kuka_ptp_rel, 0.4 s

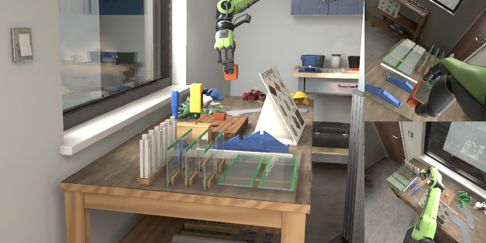R joints -57 87 35 51 106, 227 -751 293, -4 14 -99, 94 -32 -9, 41, tips 15 17 125, 24 73 125, 6 73 125, -10 43 56. Torso joints 910. Base. Camera 1990 -1053 451, -98 7 -19, 7 100 0

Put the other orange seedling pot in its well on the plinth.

PTP_REL {A1 -0.12, A2 0.12, A3 0.27, A4 -0.32, A5 0.10}
GRIP(26.1)
SET_base({forward -0.1, left -0.1, turn_left -11.80})
